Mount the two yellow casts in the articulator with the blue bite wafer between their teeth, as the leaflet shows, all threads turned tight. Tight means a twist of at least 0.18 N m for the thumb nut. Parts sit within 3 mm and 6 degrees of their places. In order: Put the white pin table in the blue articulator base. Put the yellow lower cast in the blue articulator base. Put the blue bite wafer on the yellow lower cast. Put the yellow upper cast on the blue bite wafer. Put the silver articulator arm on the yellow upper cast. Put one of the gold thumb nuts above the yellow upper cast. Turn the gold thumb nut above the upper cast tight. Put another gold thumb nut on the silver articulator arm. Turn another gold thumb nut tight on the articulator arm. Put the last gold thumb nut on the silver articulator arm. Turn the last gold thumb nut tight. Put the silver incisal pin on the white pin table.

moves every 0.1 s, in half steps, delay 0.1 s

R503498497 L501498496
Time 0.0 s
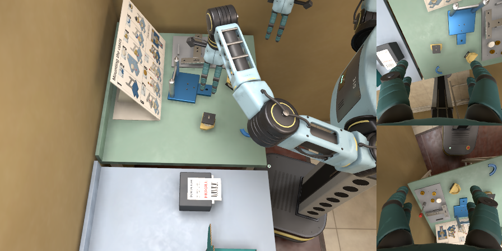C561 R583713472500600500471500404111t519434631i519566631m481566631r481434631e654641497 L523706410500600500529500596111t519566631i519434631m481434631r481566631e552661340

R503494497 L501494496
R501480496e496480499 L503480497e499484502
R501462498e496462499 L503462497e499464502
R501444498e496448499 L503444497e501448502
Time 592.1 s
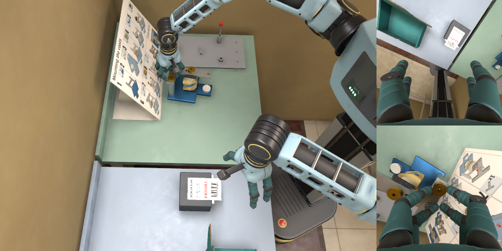C561 R486748441500600500409500458027t519479631i519523631m481510628r481490627e547647446 L539688317500600500456500590111t519566631i519434631m481434631r481566631e607644284

Ri500501500m500511503r500489503
Ri500499500m500507502r500493502
Rt500501500m500504501r500496501
Rm500503501r500497501
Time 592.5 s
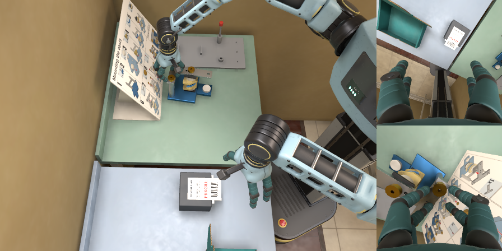C561 R486749441500600500411500455032t519476631i519524631m481522631r481478630e547647447 L539688317500600500456500590111t519566631i519434631m481434631r481566631e607644284

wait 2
R504498499500502500500t500505500i500495500m500495500r500505500
R504496499500506500500r500505500
R506496500500516500500t500505500i500495500m500494500r500505500
R506496500499524502500t500505500i500495500m500495500r500505500
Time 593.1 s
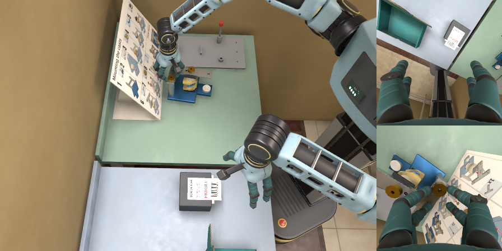C561 R486748441500600500410500457024t519480631i519521631m481520631r481480631e547646446 L538688317500600500456500590111t519566631i519434631m481434631r481566631e607644284

R506498500499520502500t500501500i500498500m500499500r500501500
R506498500500512500500t500504499i500492498m500494498r500506498
R504498499t500508496i500486495m500489495r500511495
Rt500511496i500483493m500485494r500515494
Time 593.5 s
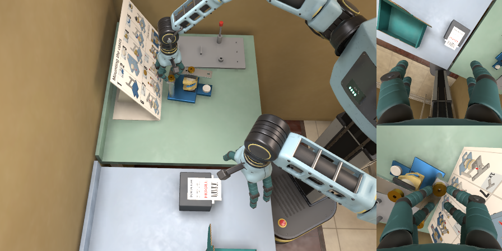C561 R486748441500600500406500466022t519481631i519520632m481516631r481483631e547646446 L539688317500600500456500590111t519566631i519434631m481434631r481566631e607644284

Rt500510496r500511495
Rt500511496i500483493m500492497r500508497
Ri500483494m500495498r500505498
hold
hold
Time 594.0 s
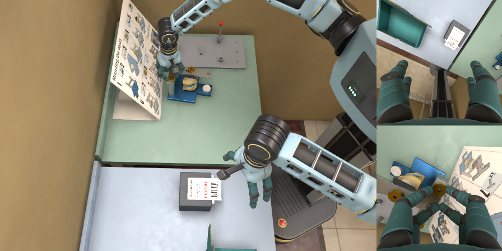C561 R486749441500600500406500467019t519483630i519519631m481506627r481493627e547646446 L538688317500600500456500590111t519566631i519434631m481434631r481566631e608644284

R504496499500498500500t500506498i500491497m500498499r500502499
R502496499500494500500t500499500i500499500m500499500r500500499
R502496499499488502500t500498500i500502500m500502500r500498500
R501496498499484502500t500496500i500504500m500504500r500496500
R501498498500482500500t500494500i500506500m500511502r500491502
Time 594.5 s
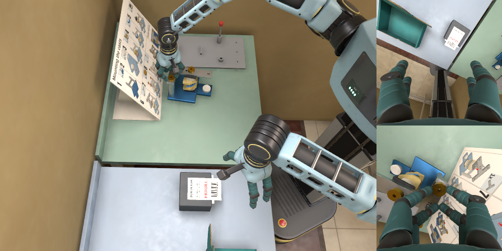C561 R486748441500600500408500461024t519480631i519521631m481508627r481491627e547646446 L538688317500600500456500590111t519566631i519434631m481434631r481566631e608644284

R501498498500482500500m500513503r500488503
Rt500498500i500502500m500512503r500489503
Rm500509502r500492502
R504498499502498501500r500495501
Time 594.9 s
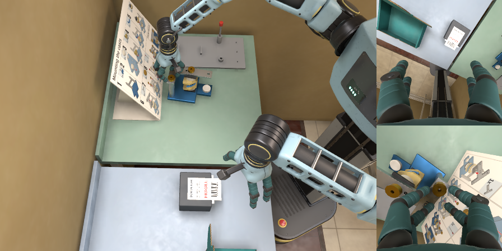C561 R486748441500600500411500454033t519476631i519525631m481519630r481481630e547647447 L538688317500600500456500590111t519566631i519434631m481434631r481566631e607644284

Ri500499500r500497501
Rr500498501
Rr500498501
hold
Rt500505500i500494499m500496500r500504500
R502496499500502500500t500509501i500494500r500505500
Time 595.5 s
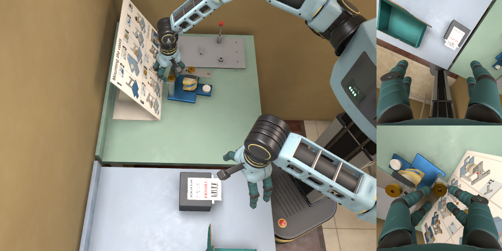C561 R486748441500600500411500454031t519476631i519524631m481523631r481476631e547646446 L539688317500600500456500590111t519566631i519434631m481434631r481566631e607644284

R504496499500506500500t500504501r500505500
R506496500500516500500t500505500i500499500m500496500r500505500
R506498500500524500500t500499499i500500499m500496500r500505500
R506498500500522500500
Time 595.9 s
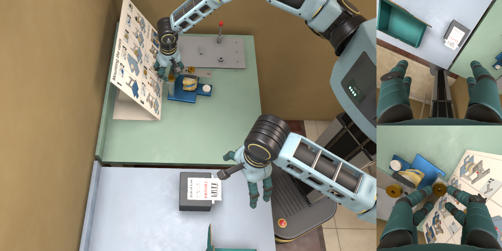C561 R486748441500600500410500457023t519481632i519521632m481519631r481481631e547646446 L539688317500600500456500590111t519566631i519434631m481434631r481566631e607644284

R504498499499514502500t500504499i500494499r500503499
R504498499t500509498i500488497m500493498r500508497
R504498499500502500500t500513496i500483494m500488495r500513494
Rt500513496i500483494m500487495r500513495
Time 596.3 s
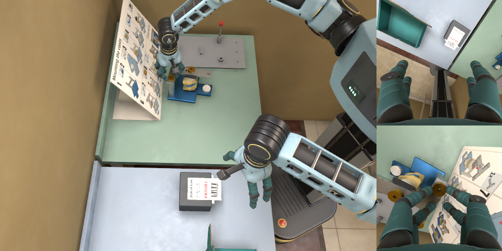C561 R486748442500600500406500466021t519482631i519519631m481515630r481486630e547646446 L538688317500600500456500590111t519566631i519434631m481434631r481566631e607644284

Ri500482494r500509496
Rt500512496
hold
Ri500482493
Rt500509497i500486496m500497499r500503499
R502498499500498500500t500503499i500495499m500499500r500501500
R502498499500496500500t500499500i500501500m500501500r500499500
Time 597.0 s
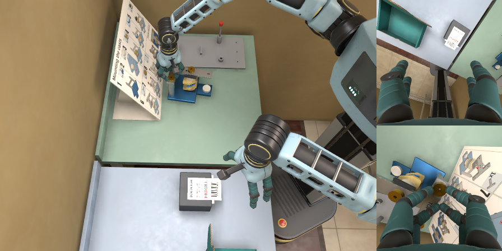C561 R486748442500600500406500466020t519483631i519519631m481507628r481494627e547646446 L539688317500600500456500590111t519566631i519434631m481434631r481566631e607644284

R501498498500490500500t500497500i500503500m500503500r500497500
R501498498500484500500t500495500i500505500m500505500r500495500
R501498498499480502500t500494500i500507500m500511502r500488502
R501498498499480502500i500503500m500512503r500487503
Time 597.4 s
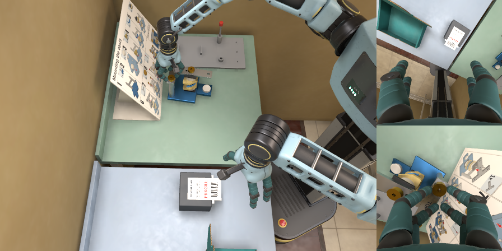C561 R486748441500600500409500459029t519478631i519524631m481512628r481489628e547646446 L538688317500600500456500590111t519566631i519434631m481434631r481566631e607644284

Rt500498500i500500499m500510503r500488503
R502496499500494500500i500498500m500507502r500492502
R504496499
hold
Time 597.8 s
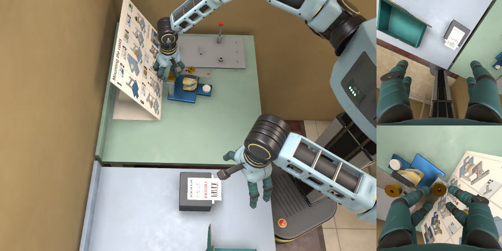C561 R486748441500600500411500454032t519476631i519524631m481522631r481478631e547646446 L539688317500600500456500590111t519566631i519434631m481434631r481566631e607644284

hold
Rm500501500
hold
Rt500506500i500494500m500495500r500504501
R504498499500502500500
R504500499500508500500t500506500i500494500r500505500
R506500500500516500500t500506500i500499500m500495500r500506500
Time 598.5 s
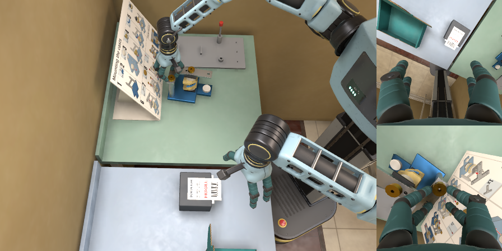C561 R486748441500600500411500455023t519480631i519520632m481519631r481480631e547646446 L539688317500600500456500590111t519566631i519434631m481434631r481566631e607644284

R508498500500524500500t500503499i500494498m500496499r500505499
R506498500500522500500t500507497i500487495m500491496r500510496
R504498499502514501500t500510496i500481493m500486494r500514494
R504498499t500510496
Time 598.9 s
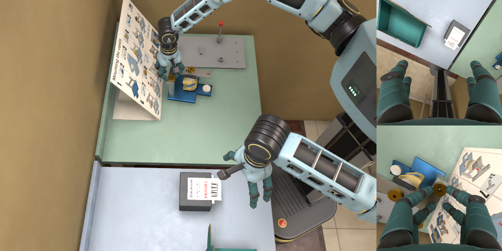C561 R486749441500600500406500466020t519482631i519519631m481511628r481490629e547646446 L539688317500600500456500590111t519566631i519434631m481434631r481566631e607644284

R504496499500502500500t500511496i500481493m500491496r500509496
Ri500482493m500495498r500505498
hold
hold
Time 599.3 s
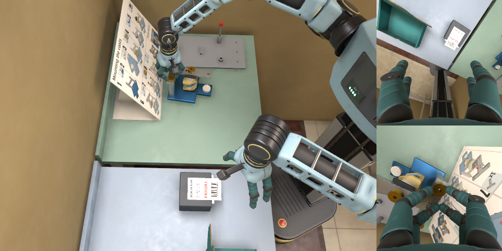C561 R486749441500600500406500467019t518483631i519518631m481507627r481494627e547646446 L538688317500600500456500590111t519566631i519434631m481434631r481566631e607644284

Rt500506498i500491497m500498499r500502499
R502498499500496500500t500499500i500499500m500500499r500500499
R502498499500490500500t500498500i500502500m500502500r500498500
R501498498500482500500t500496500i500504500m500504500r500496500
R501498498500480500500t500495500i500506500m500510502r500490502e502510509
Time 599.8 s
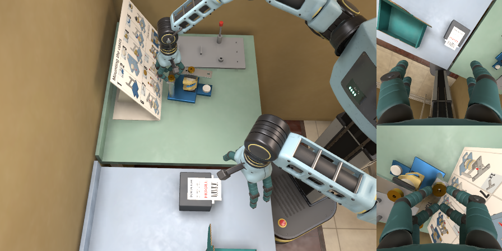C561 R486749441500600500408500462024t518480631i519521631m481508627r481492627e547646446 L539688317500600500456500590111t519566631i519434631m481434631r481566631e608644284

R501498498500480500500t500495500m500512503r500488503
Rt500498500i500502500m500511503r500488503
Rm500508502r500491502
Ri500499500m500505502r500494502
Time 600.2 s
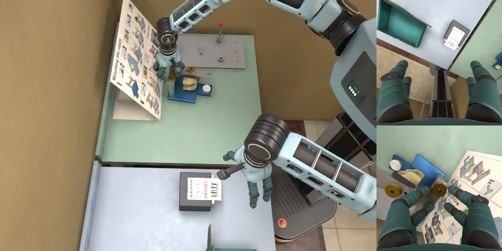C561 R486749441500600500411500454032t518476631i519525631m481520630r481480630e547647447 L538688317500600500456500590111t519566631i519434631m481434631r481566631e607643284

Rm500504501
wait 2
R504496499501502502500t500505500i500494500m500496500r500505500
R504496499501506502500
R506496500500516500500i500494500r500505500
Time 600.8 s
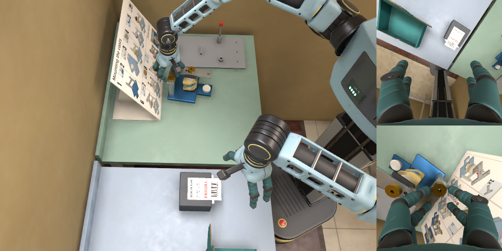C561 R486748441500600500411500455027t518478631i519522631m481522631r481478631e547646447 L538688317500600500456500590111t519566631i519434631m481434631r481566631e607643284

R508498500500522500500t500505500i500497500m500496500r500505500
R506498500500520500500t500499500i500499499m500496500r500505500
Rt500499500m500496500
Rt500503499i500495498m500498499r500503499
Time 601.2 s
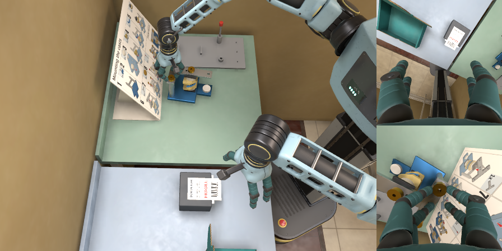C561 R486748441500600500406500465023t518481631i519520632m481517631r481484631e547646447 L539688317500600500456500590111t519566631i519434631m481434631r481566631e607643284

Rt500508498i500488497m500493498r500508497
Rt500512496i500483494m500488495r500513494
R504496499t500512496i500482494m500487495r500513494
Rt500512496i500482493r500510496
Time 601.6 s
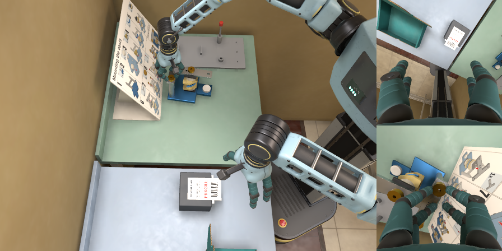C561 R486748441500600500406500465020t518482631i519518631m481509628r481493628e547646447 L538688317500600500456500590111t519566631i519434631m481434631r481566631e607643284

Rt500509497i500486495m500496498r500504498
R504496499500498500500t500503499i500495499m500499500r500501500
R502496499500496500500t500499500i500501500m500503501r500497501
R502496499500488500500t500496500i500503500m500505501r500495501
R501498498500482500500t500495500i500505500m500506501r500494501
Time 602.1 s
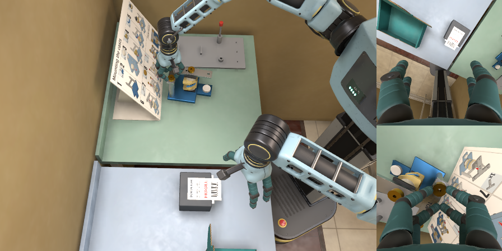C561 R486748441500600500407500464022t518481631i519520631m481509628r481493628e547646447 L539688317500600500456500590111t519566631i519434631m481434631r481566631e608643284

R501498498500480500500t500494500i500505500m500510502r500488502
R501498498500482500500t500497500i500503499m500510502r500488502
Ri500501500m500509502r500489502
Rm500506501r500493502
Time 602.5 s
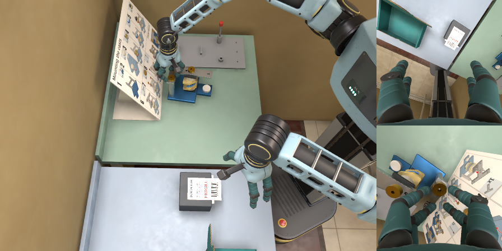C561 R486748441500600500411500454032t518476631i519524631m481518630r481483630e547647447 L539688317500600500456500590111t519566631i519434631m481434631r481566631e607643284

Rm500504501r500495501
hold
hold
R504498499500502500500t500510500i500494500m500496500r500504500
R504498499500506500500
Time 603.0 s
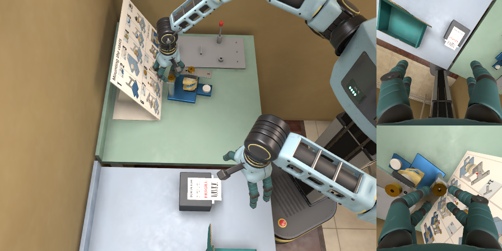C561 R485748441500600500412500453032t518476631i519524631m481523631r481476631e547647447 L539688317500600500456500590111t519566631i519434631m481434631r481566631e607643284

R506498500500516500500t500505500i500494500m500495500
R506498500499524502500t500499500i500499500m500496500r500504500
R506498500499522502500m500496500r500504500
Rm500496500r500504500
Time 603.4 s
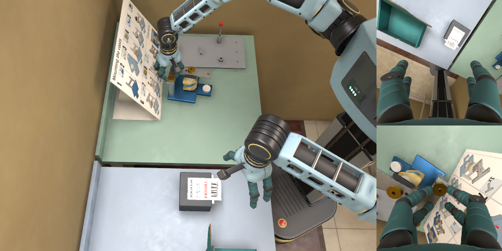C561 R486748441500600500408500462024t518481631i519521632m481518631r481481631e547646447 L539688317500600500456500590111t519566631i519434631m481434631r481566631e607643284

R504498499500506500500t500504499i500494498m500497499r500502499
Rt500508497i500488496m500492497r500507497
Rt500512496i500482494m500487495r500513495
Ri500482494m500488495r500512495
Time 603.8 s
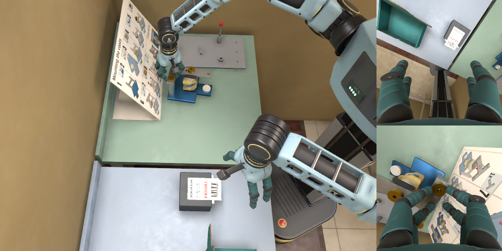C561 R486749441500600500406500466021t518482631i519519631m481512629r481486629e547646447 L538688317500600500456500590111t519566631i519434631m481434631r481566631e607643284

Rt500511496m500491496r500509496
Rr500505498
Rm500496498
Rt500509498i500487496m500497499r500503499
R504496499500498500500t500503500i500495499m500499500r500501500
R504496499500494500500t500499500i500501500m500501500r500499500
R502498499500488500500t500497500i500503500m500503500r500497500
